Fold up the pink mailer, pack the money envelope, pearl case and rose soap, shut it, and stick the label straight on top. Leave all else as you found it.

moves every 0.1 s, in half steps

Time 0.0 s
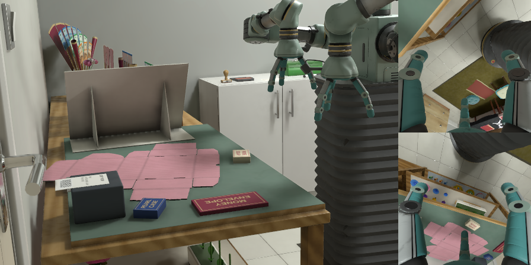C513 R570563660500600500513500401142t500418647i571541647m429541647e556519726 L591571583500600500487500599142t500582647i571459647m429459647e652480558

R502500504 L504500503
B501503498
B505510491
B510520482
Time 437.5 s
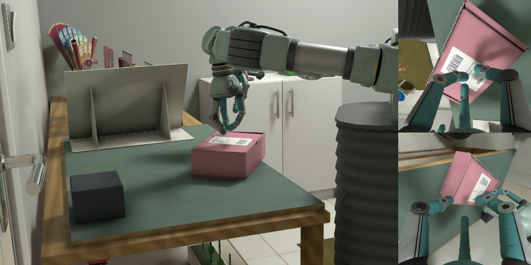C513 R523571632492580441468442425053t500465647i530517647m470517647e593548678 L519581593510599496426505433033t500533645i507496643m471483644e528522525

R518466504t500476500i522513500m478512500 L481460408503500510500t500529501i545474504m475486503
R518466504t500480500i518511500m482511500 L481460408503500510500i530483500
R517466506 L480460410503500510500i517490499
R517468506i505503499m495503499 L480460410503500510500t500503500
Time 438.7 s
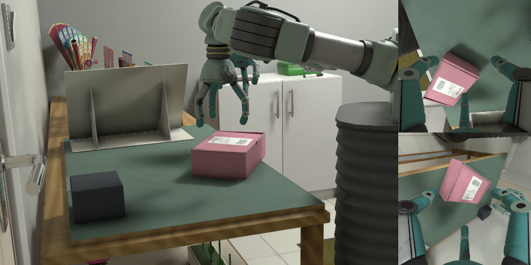C513 R529560634492580441468442425108t500438647i553531646m447531646e597542681 L510567560497600501426499433108t500562646i553469647m446469647e529513491

hold
hold
hold
R504496498
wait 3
R503530485499500510500t500506500i495497500m505497500 L501514506518488490500t500493500i493504500m507504500
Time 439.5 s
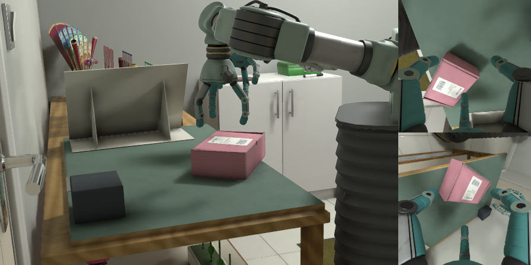C513 R529559634492580441468442425108t500438647i553531646m447531646e597541681 L510567560497600501426499433107t500562647i553469647m447469647e529513491

R504564470498502517500 L501530513537476480500i492505500m509505500
R505592459496504523500i495497500m505497500 L499546519552466469500t500495500i496502500m504502500
R504598454496504525500i495497500m505497500 L497552520557462466500i496502500m503502500
R504598454496504525500e534606495 L497552520557462466500i498501500m502501500
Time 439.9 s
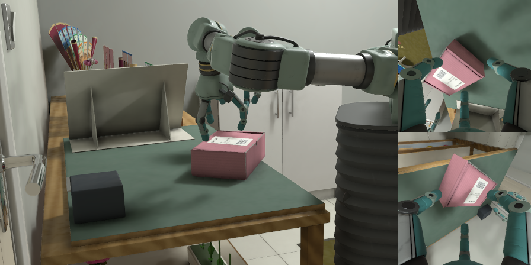C513 R529574628481578440475437427094t500444647i547527646m453527646e601554682 L510575564511595529441529424093t500556647i546473647m453473647e527527483

R505592456495504523500t500501500 L500552521558460468500t500498500
R506566469495504516500t500503500 L501552522558462468500t500496500
R504536482t500503500 L501550522556464469500t500498500i496502500m504502500
R498516485t500501500i497498500m503498500 L504542523540474478500t500493500i489506499m511506499
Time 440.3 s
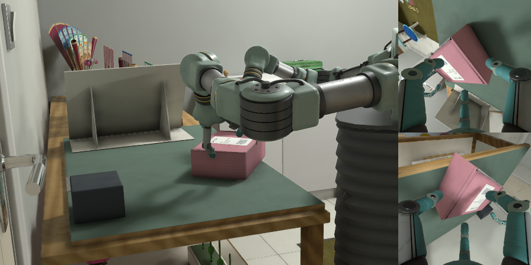C513 R529584623473574439479433429090t500446647i545527646m455526646e606567681 L510583569517578560466561429086t500553647i544475647m457475647e530547472

R494514481501500502500t500505500i491494500m509495500 L506532524t500499500i500500499m499500500
R493516474t500501500i498498500m502499500 L511522528i503498500m496498500
R493518472t500501500i503501500m497501500 L512518530
R493512472i505503500 L514512529500500500500
